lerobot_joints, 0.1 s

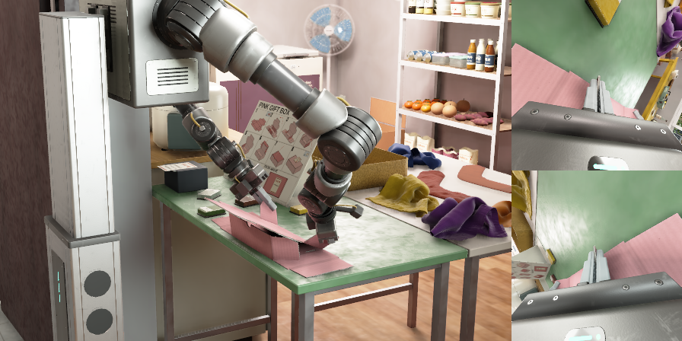R joints 47 36 -104 93 2 -30 -40, 489 -126 49, 50 45 -74, -32 -70 -64, 2. L joints 49 41 -109 93 5 -24 -39, 488 178 49, 50 -45 -74, 33 -69 65, 2. Torso joints 890. Base. Camera -597 -1702 707, 47 85 -24, 88 -48 0
{"right_j1.pos": 46.6, "right_j2.pos": 35.7, "right_j3.pos": -104.3, "right_j4.pos": 93.2, "right_j5.pos": 1.8, "right_j6.pos": -29.7, "right_j7.pos": -40.0, "right_grip.pos": 2, "left_j1.pos": 48.9, "left_j2.pos": 41.2, "left_j3.pos": -108.7, "left_j4.pos": 93.5, "left_j5.pos": 4.7, "left_j6.pos": -23.8, "left_j7.pos": -39.3, "left_grip.pos": 2, "t1.pos": 889.6, "forward.pos": 0.0, "left.pos": 0.0, "turn_left.pos": 0.0}

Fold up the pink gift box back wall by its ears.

{"right_j1.pos": 46.3, "right_j2.pos": 35.0, "right_j3.pos": -104.2, "right_j4.pos": 92.7, "right_j5.pos": 2.8, "right_j6.pos": -29.1, "right_j7.pos": -40.4, "right_grip.pos": 0, "left_j1.pos": 48.4, "left_j2.pos": 41.0, "left_j3.pos": -108.5, "left_j4.pos": 92.7, "left_j5.pos": 6.1, "left_j6.pos": -23.0, "left_j7.pos": -39.6, "left_grip.pos": 0, "t1.pos": 889.4, "forward.pos": 0.2, "left.pos": 0.0, "turn_left.pos": 0.0}
